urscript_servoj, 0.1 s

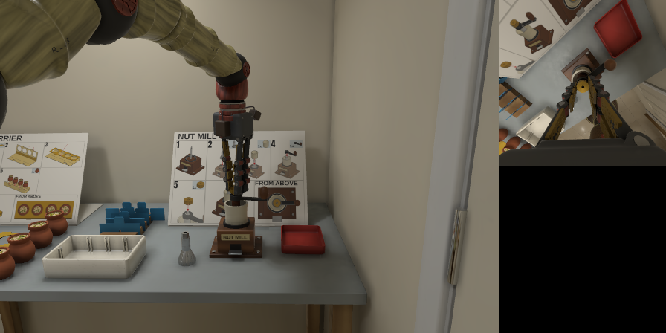R joints 3 33 18 56 0 72 -163, 765 -43 176, 0 0 -100, -34 -94 0, 25. Torso joints 115. Camera -50 -372 444, 91 32 -25, 33 -94 -2
servoj([0.0582, 0.5780, 0.3140, 0.9817, -0.0022, 1.2605, -2.8522])
rq_move(207)
set_torso([0.115])

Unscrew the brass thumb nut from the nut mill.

servoj([0.0584, 0.5779, 0.3139, 0.9812, -0.0027, 1.2589, -2.8809])
rq_move(178)
